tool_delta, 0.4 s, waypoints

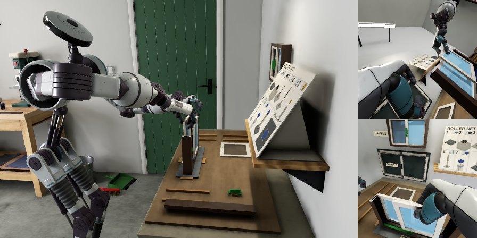R 22 418 1324, 15 88 46, 98 -6 -20, 0, tips 19 50 152, 26 67 154, 6 68 154. L 113 438 1590, 57 59 -57, -16 77 62, 21, tips 24 -29 133, 25 -87 135, 9 -54 93. Base. Camera 653, -1 28 96, 100 4 0

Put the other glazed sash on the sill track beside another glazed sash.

R493509499501501501500t506532485i503477489m501489495 L500500500500500500501t500501500i500500500m500500499 B500500500
